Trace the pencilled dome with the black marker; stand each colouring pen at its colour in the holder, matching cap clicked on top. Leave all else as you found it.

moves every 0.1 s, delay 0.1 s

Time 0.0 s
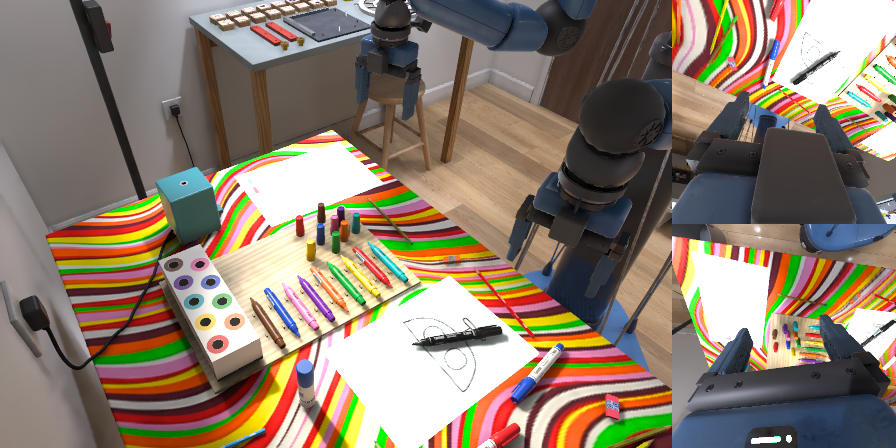C543 R522614464500600500579500439094e598578473 L570617360500600500421500561094e644564390

hold
B502498500
B507492499
B514483497
L497501500 B520474496
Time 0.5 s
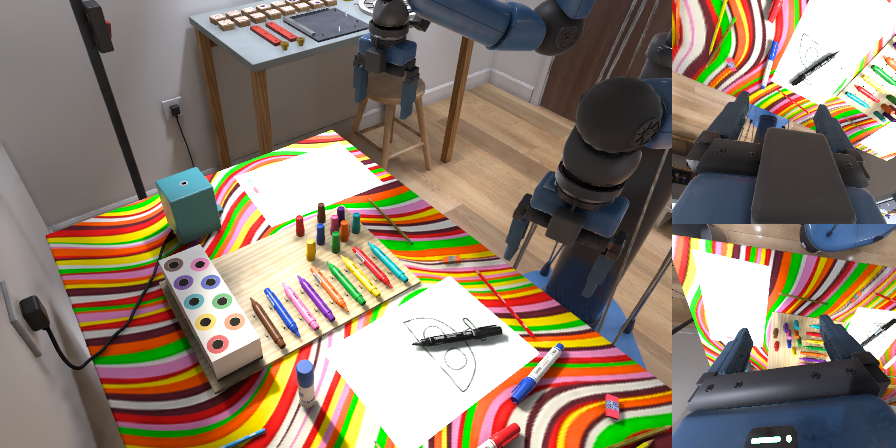C543 R520613464499600500579500439094e596578473 L568617360500600500421500561094e642564390

B526468495
B530463495
B532460494
B533459494
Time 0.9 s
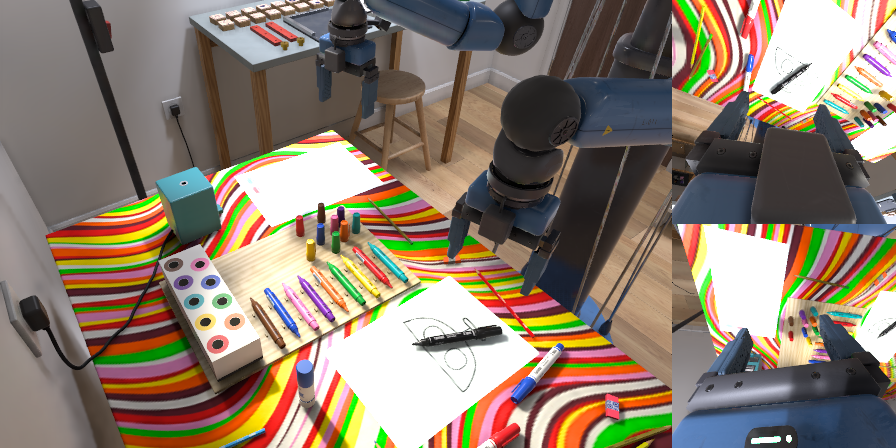C543 R500614465500600500578500437094e580578474 L546617361500600500422500563094e624564390

B532460494
B530463494
B527467495
B523473496
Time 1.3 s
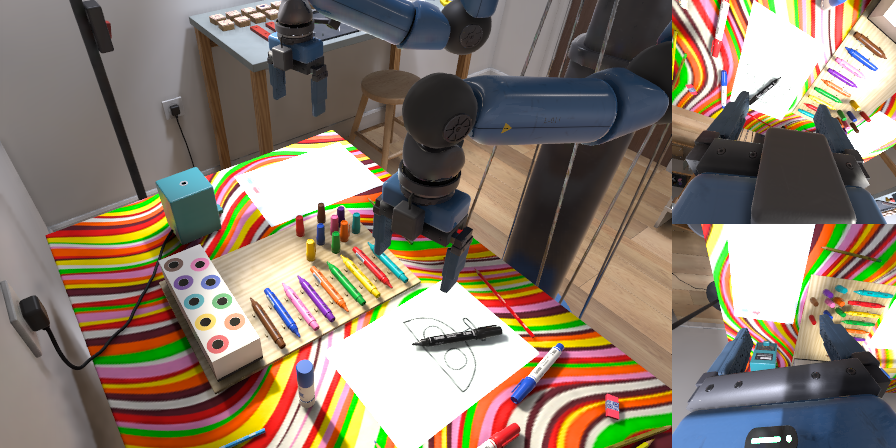C543 R478614468500600500577500436094e557578475 L522617363501600500423500564094e600564390

B517479497
B510487497
B504495499
hold
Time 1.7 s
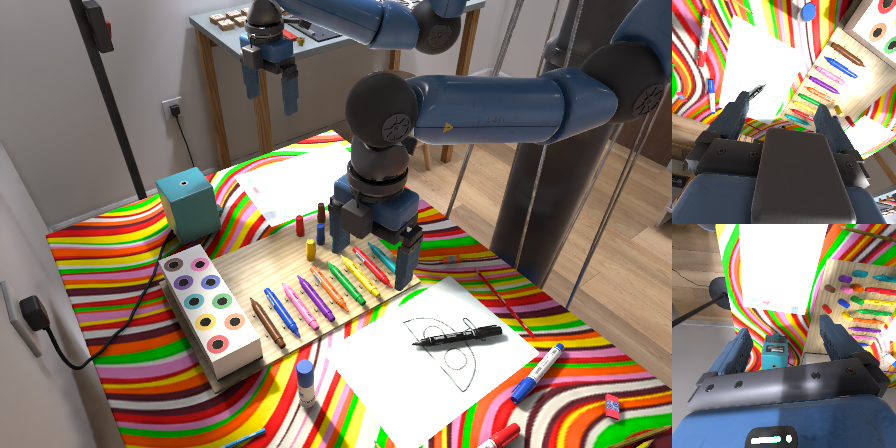C543 R467615469500600500576500435094e545578476 L510618364501600500424501565094e586564390

hold
hold
R499500500
hold
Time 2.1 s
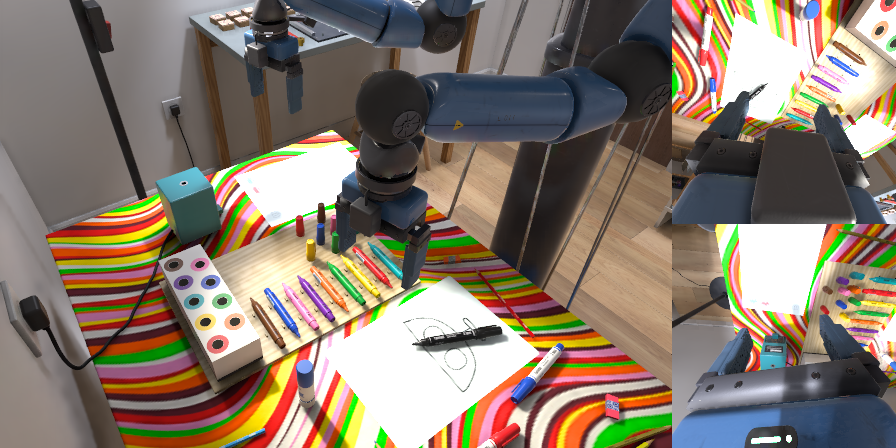C543 R469614469500600500576500435094e545578475 L512617364500600500424500565094e587564390

hold
hold
hold
hold
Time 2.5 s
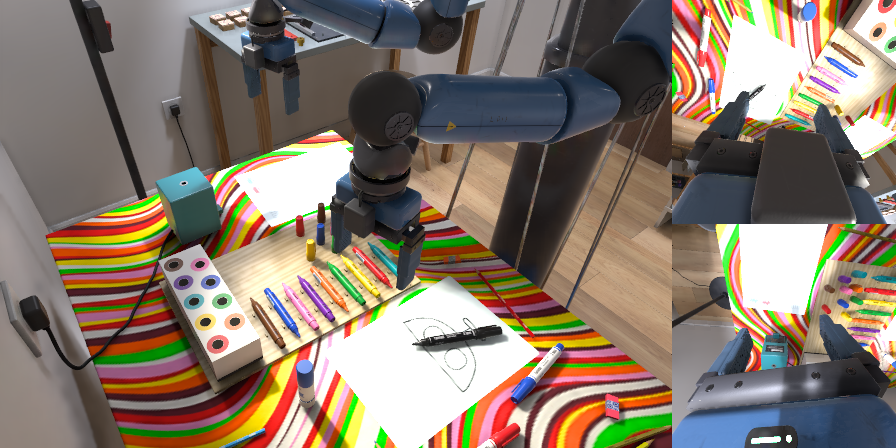C543 R468614469500600500576500435094e544578476 L511617364501600500424500565094e586564390

R506503492499501501460 L510496493499499501500
R512507483498503503460 L519493486497498502500
R519512473498505505460 L529490477496497502500
R526515465497507506500 L538487470495495503500
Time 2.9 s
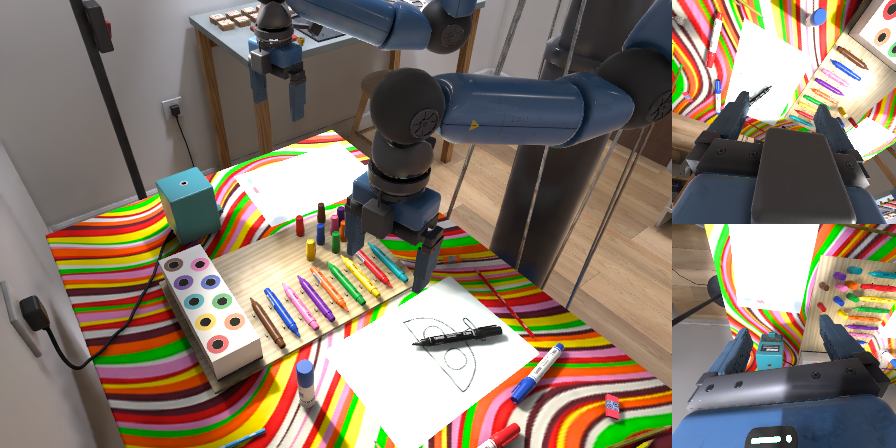C543 R470616466498600499575501434094e548578476 L515616361499600498423500564094e590566390

R529516461496507507460 L543486468495495504500
R529516461495507507460 L544486468495495503500
R528517461495507507471 L543485468494495503500
R527518461495508507500 L541485469494495503500
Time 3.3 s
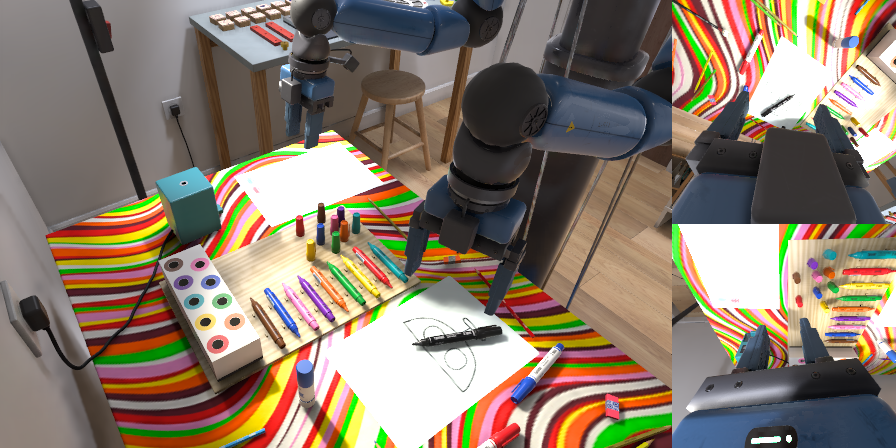C543 R484623447486599494566505425036e563577481 L535609345493599490418500557094e604572390

R527518461495508506500 L541486468494495503500
R527517461495507506500 L541486468494495503500
R528517460495507507500 L542485468494495503500
R529517460496507507500 L542485467494495503500
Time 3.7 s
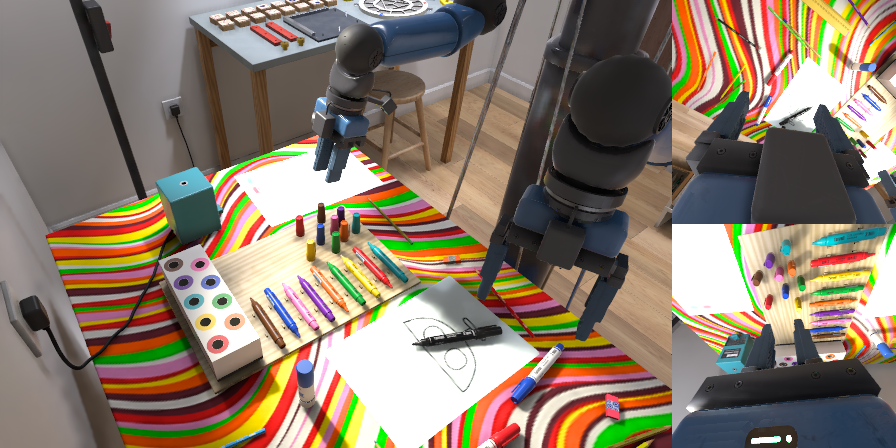C543 R495631430475596490557506418029e567576491 L553602331488597480414500551094e615575391

R528517460496507507500 L542485467494495503500
R527517460495507506500 L541486469495495503500
R528518460495507506500 L532489475496496502500
R528517460495507507500 L522492483496497501500
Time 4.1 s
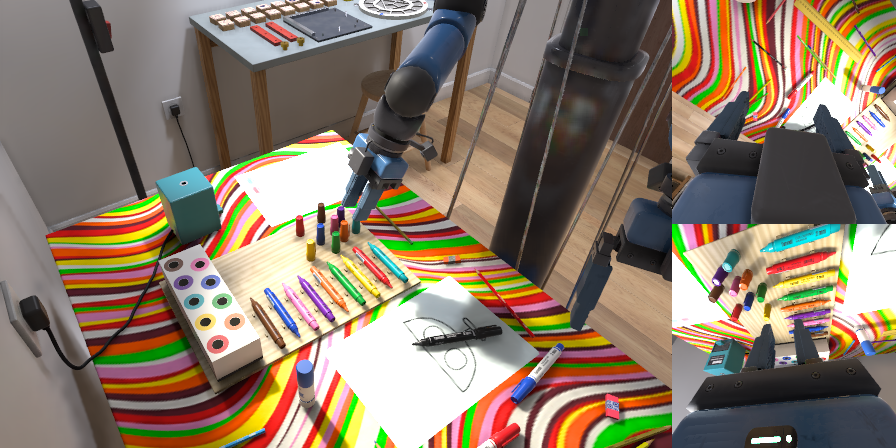C543 R506638415465593488548507412029e558576494 L570596318485595473411499545094e621576391

R528517460496507506500 L512496491
R528517460496507506500
R528517461496508506500
R528517462495508506500
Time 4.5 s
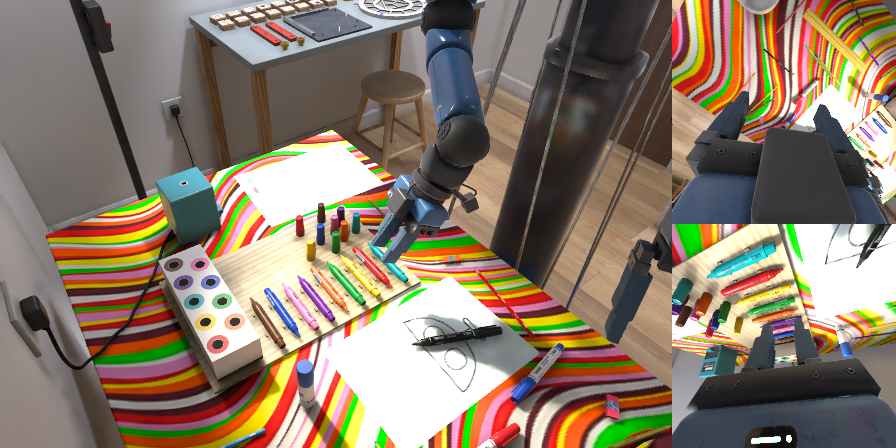C543 R518646397454588487537506407029e551578482 L576594314485594469410500543094e623577391

R528516461495507506500
R528516462496507506500
R526517466496507506500
R523519470497506505500
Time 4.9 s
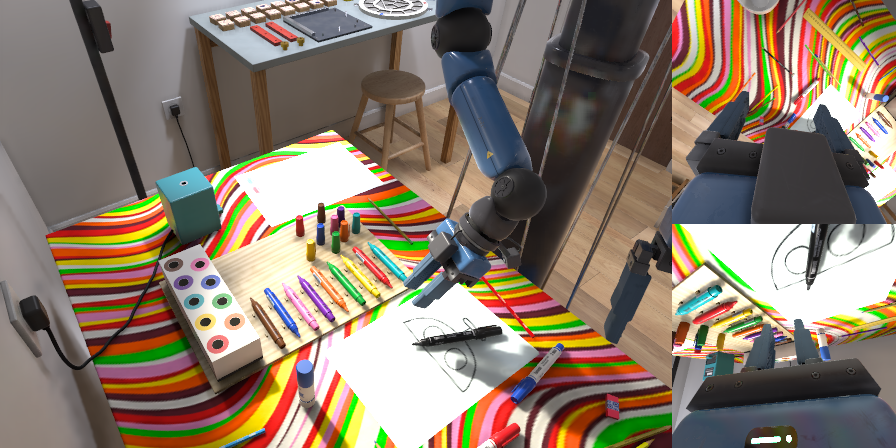C543 R532654378443581488524503403029e553577461 L576594314485594469410500543094e623577391

R516518478497505504500
R510515487498504503500
R505511496499502501500
hold
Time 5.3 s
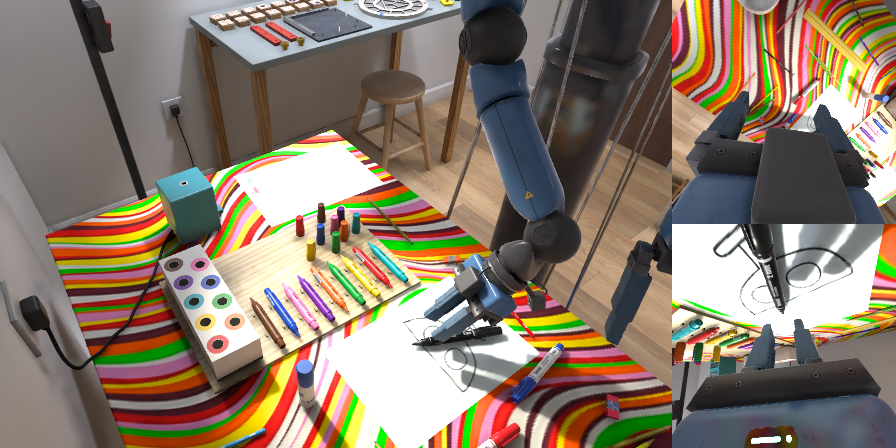C543 R538661369437577489517501402029e559570439 L576594313485594469410500543094e623577391

R500501502500500500500
hold
hold
hold
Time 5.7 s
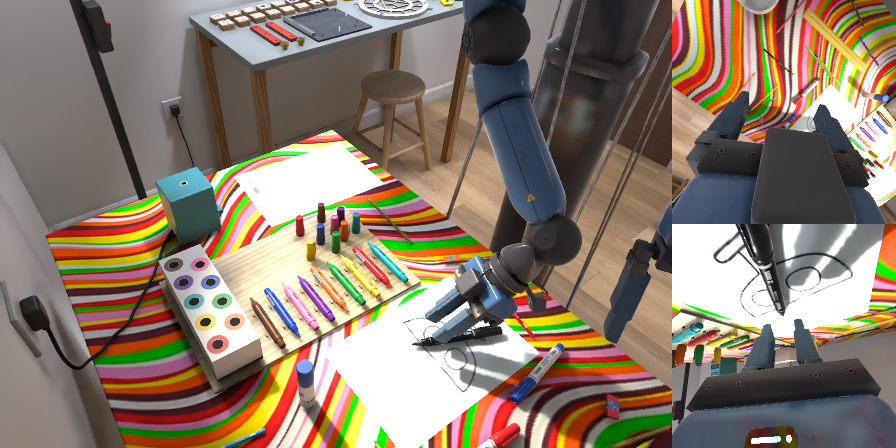C543 R539662369436576489517500401029e560569438 L576594314485594469410500543094e623577391

L500501499
R500499500e498507505 L500504500e500504500
Re497514510 L500508501e500509500
Re496519512 L500511501e500513499
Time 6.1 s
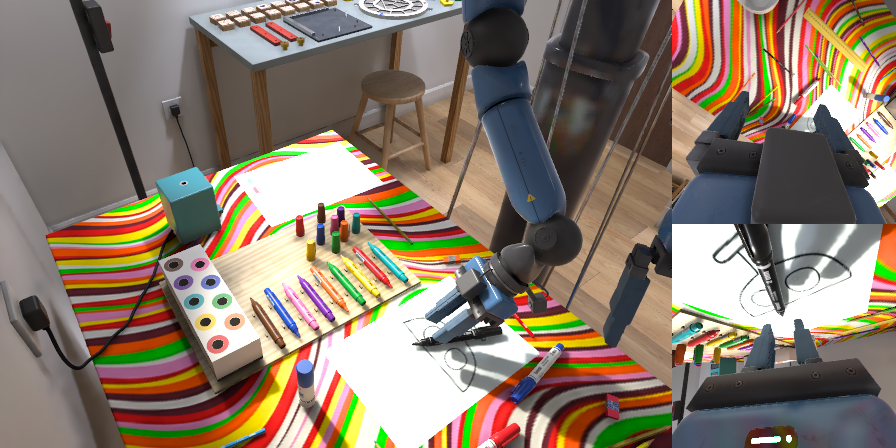C543 R539662369437577489517500401029e560570438 L576596313485594469410500543094e623577391

Re496521512 L500514500e500515499
Re496523513 L500516500e500518499
Re497524512 L500518500e500519500
Re497524511 L500519500e500519500
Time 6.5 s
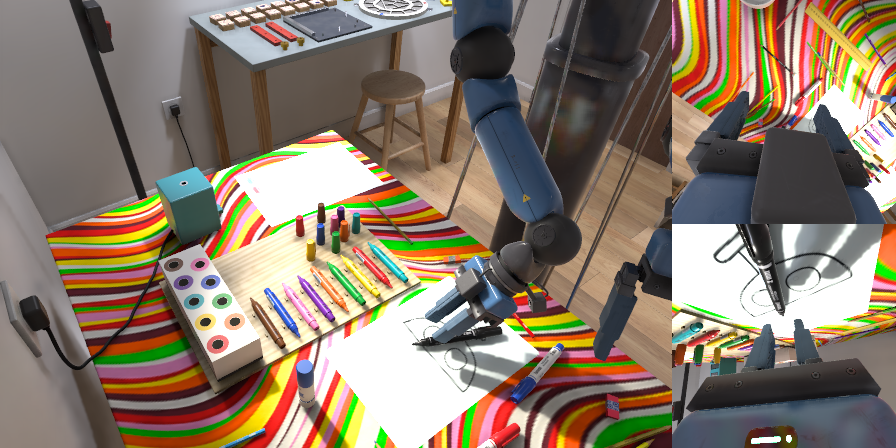C543 R539662369437577489517500401029e558580444 L576603314485594469410500543094e623584391

Re498522509 L500518500e500519500
R499500500e498520507 L500517500e500518500
Re498518505 L500515500e500516500
Re499514504 L500512500e500513500
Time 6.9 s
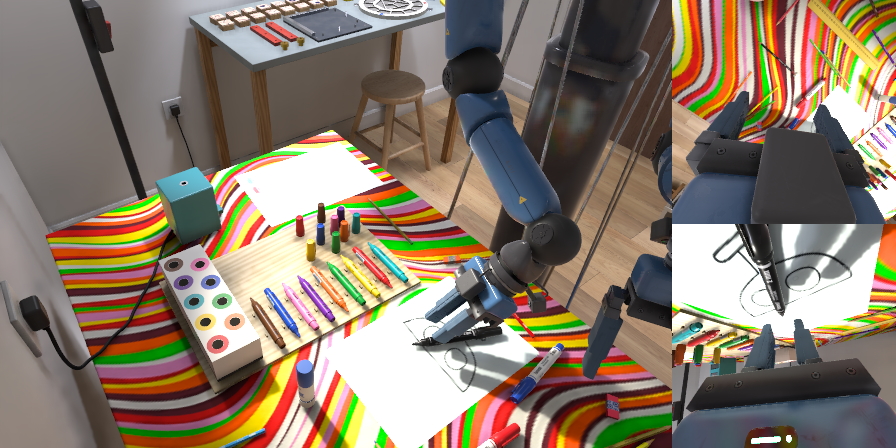C543 R538662369437577489517500401029e557589448 L576611313485594469410500543094e623592391

R500500500e499510503 L500509500e500509500
Re500506501 L500505500e500505500
hold
hold
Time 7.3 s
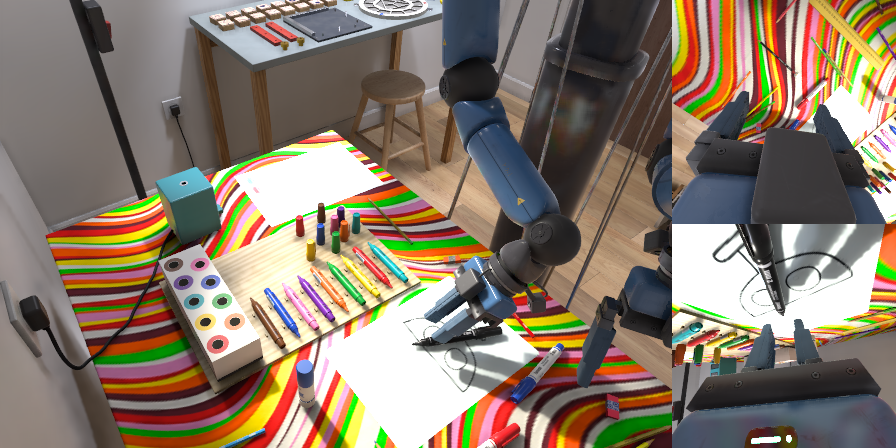C543 R538662369437577489517500401029e557594450 L576614313485594469410500543094e623597391

R499508501
R498516502
R499519501
R500518500
